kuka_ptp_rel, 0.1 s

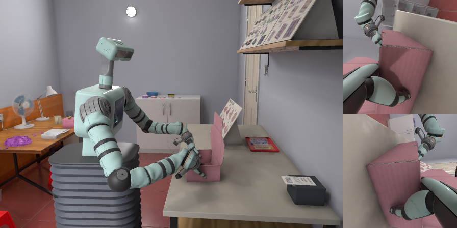R joints 30 41 -29 101 82 -51 -58, 524 -125 33, 59 15 -79, -3 99 16, 7, tips 15 36 104, 17 55 104, 4 57 104. L joints 28 40 -31 108 67 -52 -41, 506 115 33, 59 -7 -80, -8 99 -14, 10, tips 16 -35 104, 17 -57 104, 3 -59 104. Torso joints 224. Base. Camera 433 -1316 573, -5 98 -20, 100 5 -2

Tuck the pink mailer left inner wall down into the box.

R: PTP_REL {A1 -0.78, A2 0.67, A3 0.47, A4 0.88, A5 -1.30, A6 0.23, A7 1.29}
R: GRIP(0.0)
L: PTP_REL {A1 1.69, A2 -0.18, A3 -1.00, A4 -1.42, A5 1.91, A6 0.45, A7 -1.91}
L: GRIP(0.2)
